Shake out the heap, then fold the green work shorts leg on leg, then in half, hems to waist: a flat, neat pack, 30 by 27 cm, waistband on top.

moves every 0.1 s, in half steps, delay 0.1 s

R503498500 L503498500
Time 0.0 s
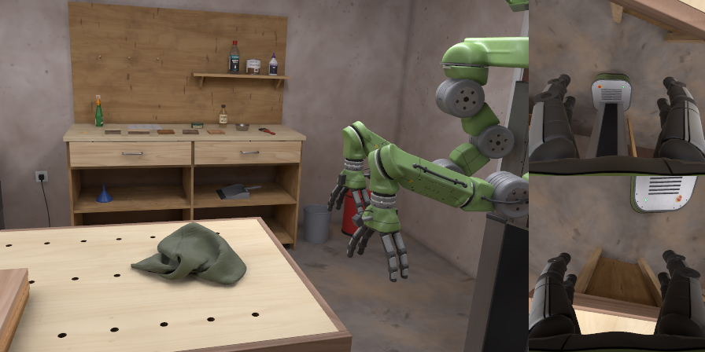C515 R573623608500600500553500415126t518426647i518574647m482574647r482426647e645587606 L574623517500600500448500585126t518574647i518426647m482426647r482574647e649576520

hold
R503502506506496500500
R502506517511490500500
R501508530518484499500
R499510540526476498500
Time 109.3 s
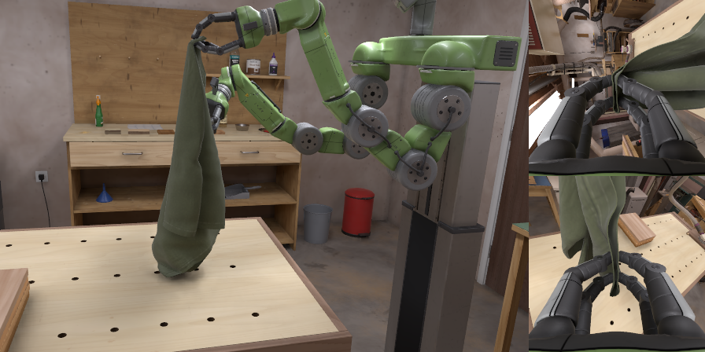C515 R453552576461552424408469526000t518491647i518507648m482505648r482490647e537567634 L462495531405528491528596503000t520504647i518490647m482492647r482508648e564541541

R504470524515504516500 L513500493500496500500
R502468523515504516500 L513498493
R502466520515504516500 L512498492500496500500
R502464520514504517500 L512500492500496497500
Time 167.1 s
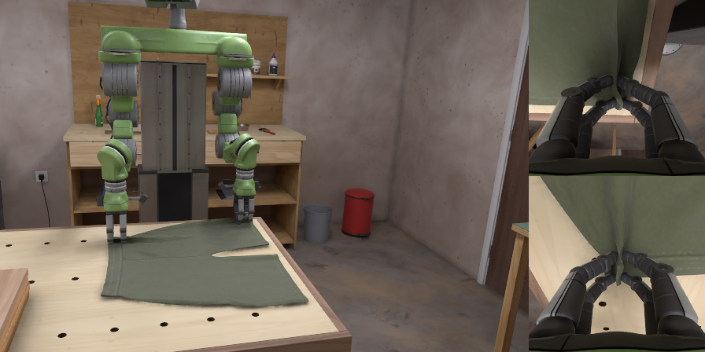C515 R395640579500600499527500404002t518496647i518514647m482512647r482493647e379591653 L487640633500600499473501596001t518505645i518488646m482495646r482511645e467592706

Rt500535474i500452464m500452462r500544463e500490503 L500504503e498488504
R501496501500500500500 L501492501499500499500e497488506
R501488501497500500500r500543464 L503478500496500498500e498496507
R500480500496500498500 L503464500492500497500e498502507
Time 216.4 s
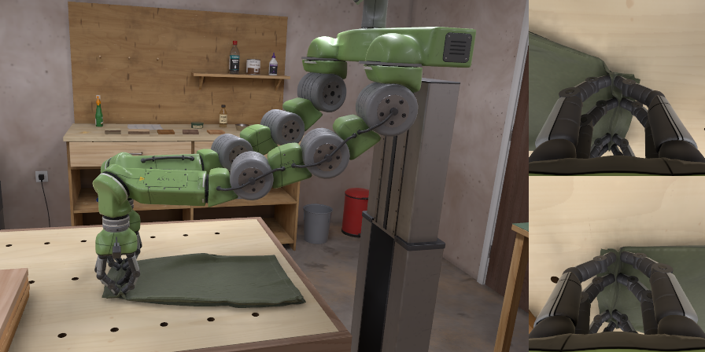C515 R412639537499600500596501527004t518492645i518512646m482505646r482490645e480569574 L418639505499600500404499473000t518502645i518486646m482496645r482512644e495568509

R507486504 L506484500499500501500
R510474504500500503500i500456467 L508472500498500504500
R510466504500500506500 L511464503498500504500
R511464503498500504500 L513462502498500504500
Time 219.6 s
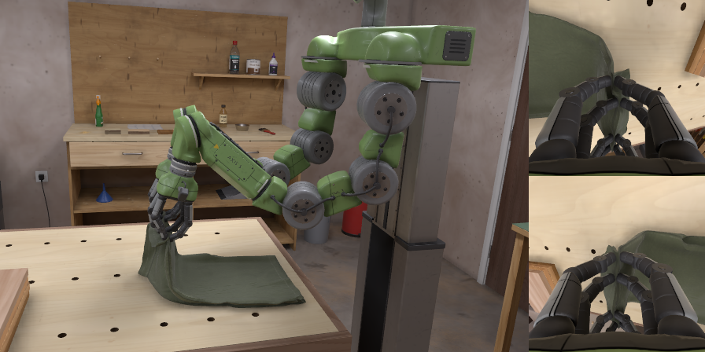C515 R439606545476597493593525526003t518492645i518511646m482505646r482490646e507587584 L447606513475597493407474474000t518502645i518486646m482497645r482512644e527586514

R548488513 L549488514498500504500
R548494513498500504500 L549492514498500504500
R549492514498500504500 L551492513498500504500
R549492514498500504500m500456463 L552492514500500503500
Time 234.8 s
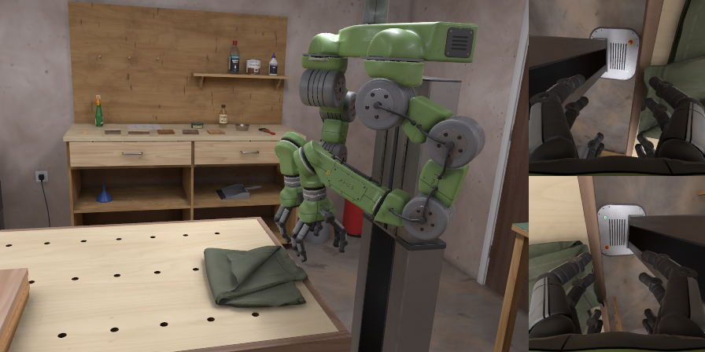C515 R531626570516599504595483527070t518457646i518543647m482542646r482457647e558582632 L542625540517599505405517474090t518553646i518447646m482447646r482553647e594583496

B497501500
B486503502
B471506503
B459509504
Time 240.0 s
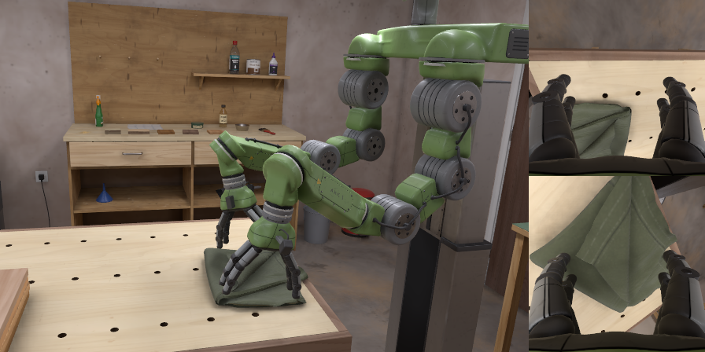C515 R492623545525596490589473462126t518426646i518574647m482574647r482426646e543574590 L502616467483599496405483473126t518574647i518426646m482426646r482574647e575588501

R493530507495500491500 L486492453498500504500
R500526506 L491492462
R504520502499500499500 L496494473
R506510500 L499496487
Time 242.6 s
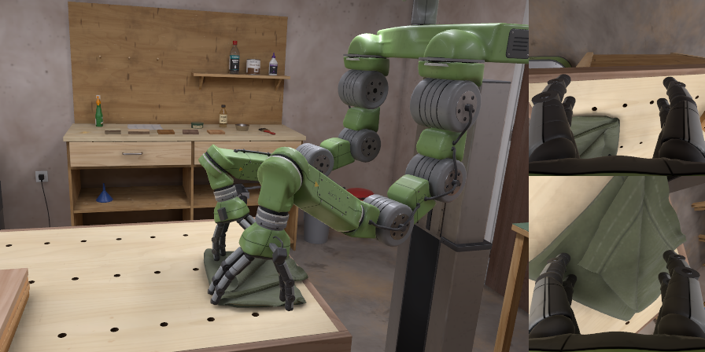C515 R490631546531594487586466463126t518426646i518574647m482574647r482426646e539577590 L498615455481598495406480474126t518574647i518426646m482426646r482574647e570586494

R508498500r500501500
R513500496
R517500495
R519498493
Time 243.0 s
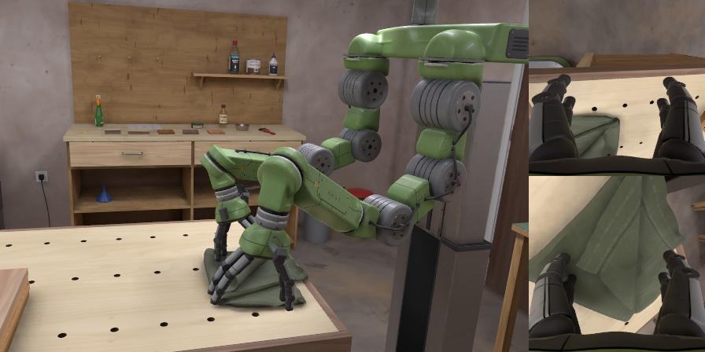C515 R492631545532594487586466463126t518426646i518574647m482574647r482426647e540577590 L498615455481598495406480474126t518574647i518426646m482426646r482574647e570586494

R521498493
R523498492
R523498492
R523500492
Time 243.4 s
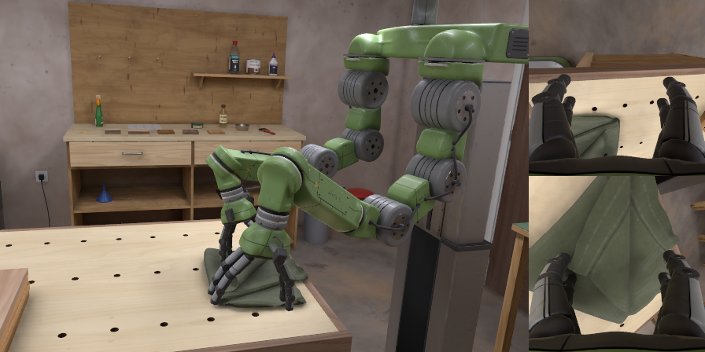C515 R496631544531594487586466463126t518426646i518574647m482574647r482426647e543577591 L498615455481598495406480474126t518574647i518426646m482426646r482574647e570586494

R523500492
R523498492
R523498492
R523500492
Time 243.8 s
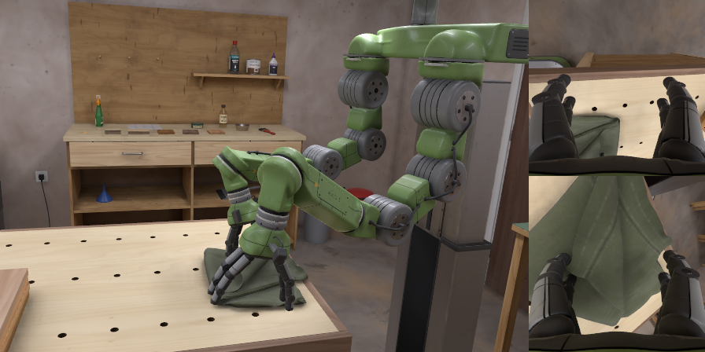C515 R500631542531594487586466463126t518426646i518574647m482574647r482426647e546578591 L498615455481598495406480474126t518574647i518426646m482426646r482574647e570586494

R521498493
R523498492
R523500492
R523500495
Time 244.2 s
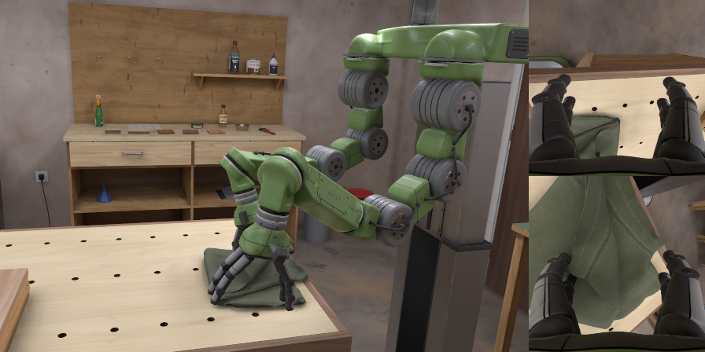C515 R505631540531594487586466463126t518426646i518574647m482574647r482426647e549578591 L498615455481598495406480474126t518574647i518426646m482426646r482574647e570586494

R520498495
R517500495
R513500496
R509498497
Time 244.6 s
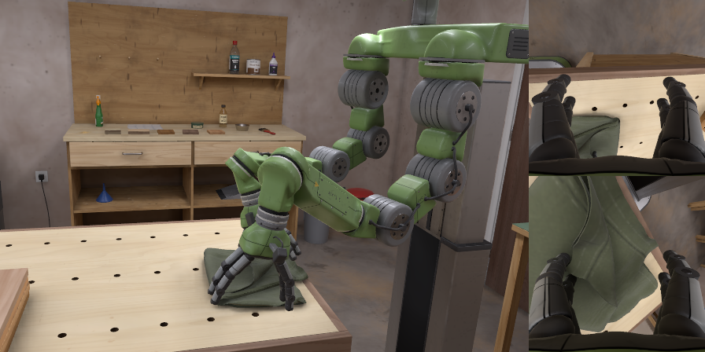C515 R509631538531594487586466463126t518426646i518574647m482574647r482426647e551579592 L498614455481598495406480474126t518574647i518426646m482426646r482574647e570586494

hold
hold
R503500503
hold
R504500502
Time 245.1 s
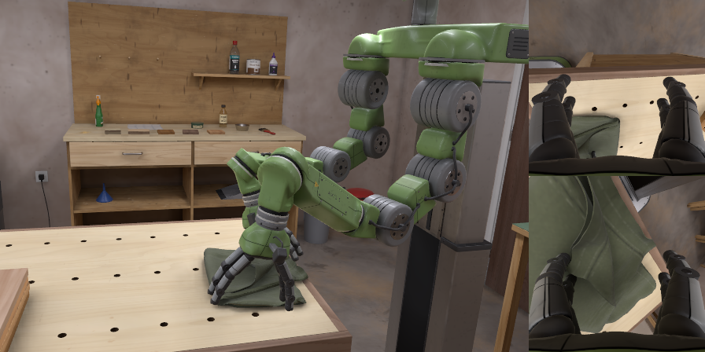C515 R510631538532594487586466463126t518426646i518574647m482574647r482426647e552579592 L498615455481598495406480474126t518574647i518426646m482426646r482574647e570586494

R507498499
R511498497
R516498496
R519498493
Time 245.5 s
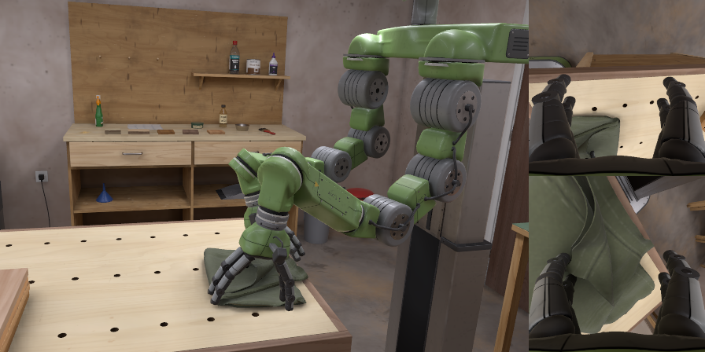C515 R511631537532594487586466463126t518426646i518574647m482574647r482426647e553579592 L498615455481598495406480474126t518574647i518426646m482426646r482574647e570586494

R521500493
R521500493
R521498493
R521498493
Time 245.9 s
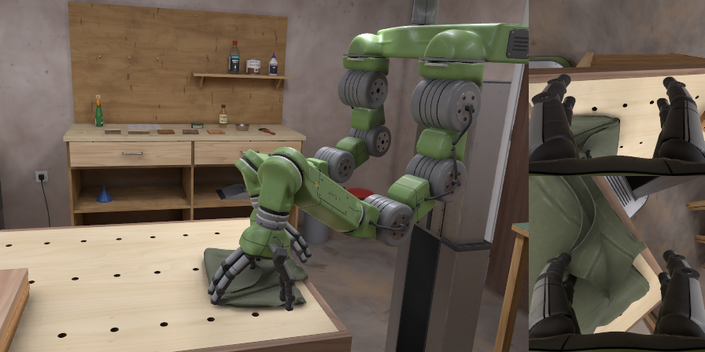C515 R515631535531594487586466463126t518426646i518574647m482574647r482426647e555579593 L498615455481598495406480474126t518574647i518426646m482426646r482574647e570586494

R521500493
R521498493
R523498492
R521500493
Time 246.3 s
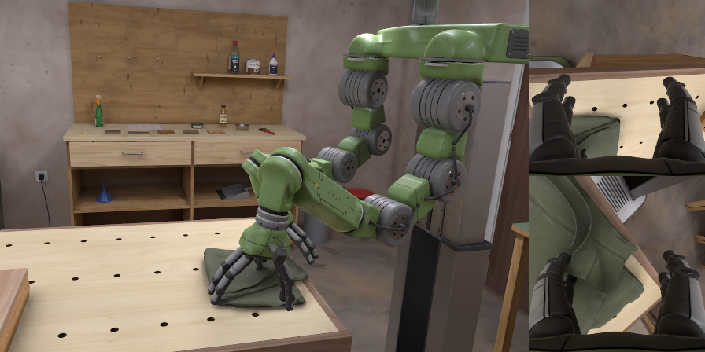C515 R520631533531594487586466463126t518426646i518574647m482574647r482426647e557579593 L498615455481598495406480474126t518574647i518426646m482426646r482574647e570586494

R521500493
R521500493
R521498493
R523498492
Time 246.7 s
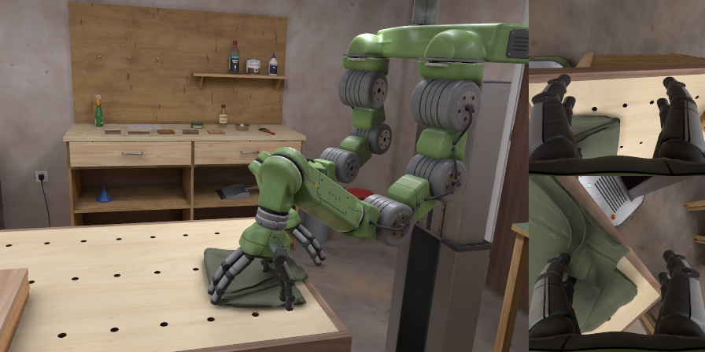C515 R524631532531594487586466463126t518426646i518574647m482574647r482426647e559580594 L498615455481598495406480474126t518574647i518426646m482426646r482574647e570586494

R523498492
R521500493
R521500493
R521500493
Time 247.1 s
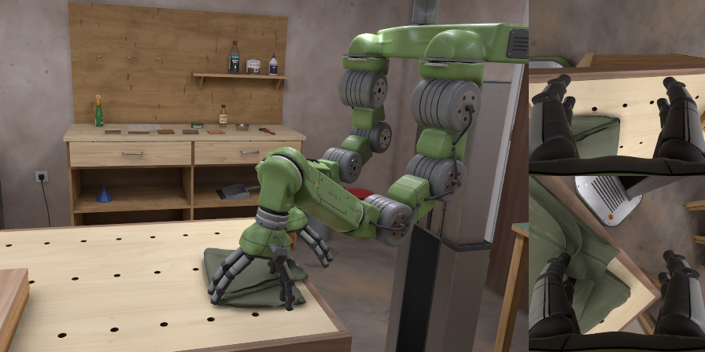C515 R529631530531594487586466463126t518426646i518574647m482574647r482426647e561580594 L498615455481598495406480474126t518574647i518426646m482426646r482574647e570586494

R521498493
R521500493
R521500493
R521500493
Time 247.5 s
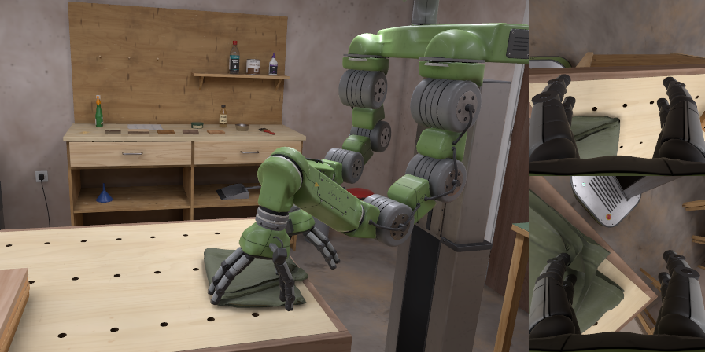C515 R533631528531594487586466463126t518426646i518574647m482574647r482426647e563580595 L498615455481598495406480474126t518574647i518426646m482426646r482574647e570586494

R521498493
R523498492
R523498492
R520500492
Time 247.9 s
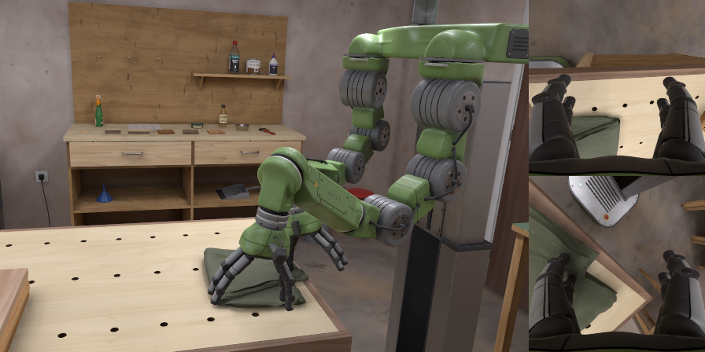C515 R538631526531594487586466463126t518426646i518574647m482574647r482426647e564580595 L498615455481598495406480474126t518574647i518426646m482426646r482574647e570586494

R520500492
R521498493
R523496495
R524494494
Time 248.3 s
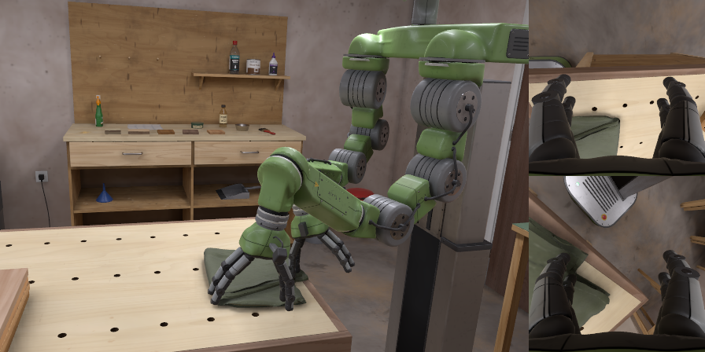C515 R542631524531594487586466463126t518426646i518574647m482574647r482426647e565580596 L498615455481598495406480474126t518574647i518426646m482426646r482574647e570586494

R521492493
R517490495
R513488496
R509486497501500501500
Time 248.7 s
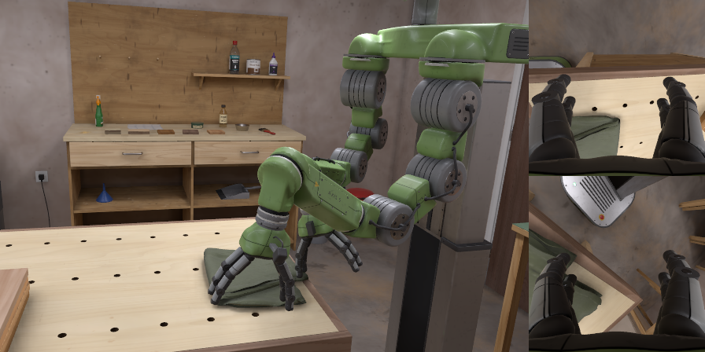C515 R546629522531594487586466463126t518426646i518574647m482574647r482426647e567580596 L498615455481598495406480474126t518574647i518426646m482426646r482574647e570586494

R507482499501500504500
R507478499
R506478500
R504482502501500501500
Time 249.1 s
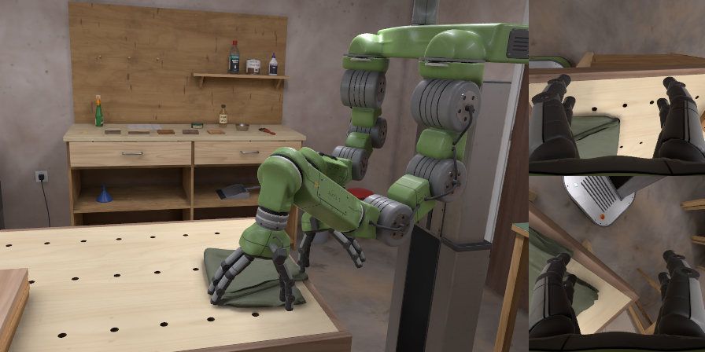C515 R547625521530595487587468462126t518426646i518574647m482574647r482426647e567578596 L498615455481598495406480474126t518574647i518426646m482426646r482574647e570586494

R503484503
R501488501
hold
hold
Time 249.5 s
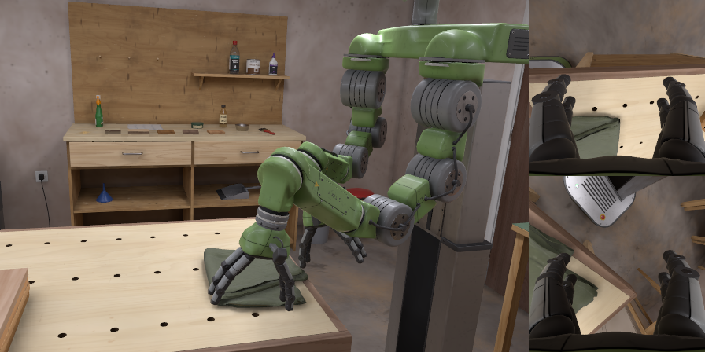C515 R547623522529595488587469462126t518426646i518574647m482574647r482426647e567576595 L498615455481598495406480474126t518574647i518426646m482426646r482574647e570586494

hold
R502490514501498504500e504510504 L504496504499500501500e499512499
R501480527503496509500e508512512 L507494504e501512499
R499472537503494511500e511506517 L508490503500500503500e504504502
R497466544504492513500e512500522 L510486504498500504500e507498502
